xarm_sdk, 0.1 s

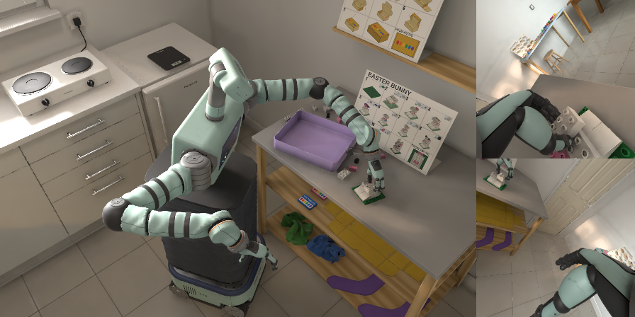R 378 -420 212, 0 0 -100, 99 17 0, 81, tips 13 -10 103, 18 89 104, 3 90 105. L 662 142 64, 4 1 -100, -66 75 -1, 27, tips 12 -17 104, 17 -57 106, 3 -57 105. Base. Camera 611 -1044 1298, -29 66 -70, 93 36 -5
right.set_servo_cartesian([378.4, -420.0, 212.1, -179.9, 0.0, 99.9])
right.set_gripper_position(850)
right.move_thumb(12.7, -10.5, 103.3)
right.move_index(17.8, 89.1, 104.2)
right.move_middle(3.4, 89.7, 105.2)
left.set_servo_cartesian([662.1, 141.7, 64.3, -179.2, 2.0, -138.3])
left.set_gripper_position(285)
left.move_thumb(12.3, -17.2, 104.4)
left.move_index(17.0, -56.7, 105.5)
left.move_middle(3.3, -56.7, 105.4)
base.move(0.0, 0.0, 0.0)

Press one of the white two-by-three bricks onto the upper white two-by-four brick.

right.set_servo_cartesian([378.5, -420.0, 211.9, -179.9, 0.1, 99.9])
right.move_thumb(12.6, -10.3, 103.3)
right.move_index(17.8, 89.0, 104.3)
right.move_middle(3.4, 89.6, 105.3)
left.set_servo_cartesian([662.1, 142.1, 66.7, -179.2, 2.1, -138.3])
left.set_gripper_position(303)
left.move_thumb(12.2, -16.9, 104.4)
left.move_index(15.9, -58.2, 105.5)
left.move_middle(3.3, -58.3, 105.3)
base.move(0.1, 0.1, 0.0)
